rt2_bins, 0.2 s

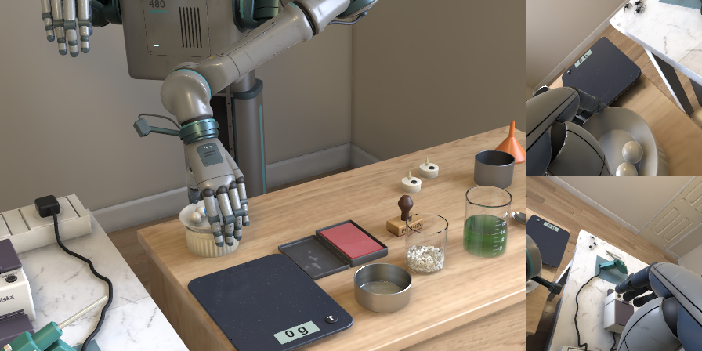R 517 0 334, 0 0 -100, 93 37 0, 93, tips 15 -10 122, 21 103 119, 4 105 123, -13 105 119, -28 101 98. L 577 212 47, -4 -4 -100, -75 -66 6, 93, tips 16 15 120, 22 -107 118, 4 -102 123, -13 -100 119, -28 -97 101. Camera 1627 625 680, -86 -26 -44, -27 96 -4

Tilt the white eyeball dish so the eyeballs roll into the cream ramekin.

0 128 128 128 128 128 128 0 128 128 128 128 128 128 128 128 128 128 128 128 128 128 128 128 128 128 128 128 128 10 128 128 128 128 128 128 128 128 128 128 129 128 128 128 128
